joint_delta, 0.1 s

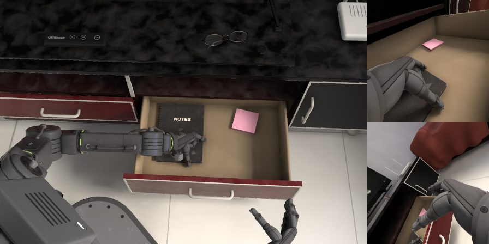R joints -10 25 1 131 -135 40 -96, 476 -154 357, 42 90 -7, 87 -42 -24, 81, tips 13 -10 103, 18 89 104, 3 90 105, -11 90 102, -24 88 86. L joints 16 39 -45 104 12 -49 79, 503 144 127, 14 -44 -89, -96 -29 0, 61, tips 13 11 103, 14 -90 104, 5 -37 63, -8 -34 56, -18 -32 50. Torso joints 90. Camera 186 -212 1287, 27 36 -89, 75 -66 -4

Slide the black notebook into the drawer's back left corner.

L478544514520515518498499t500499500i498501500m500501500r500500500l500500500
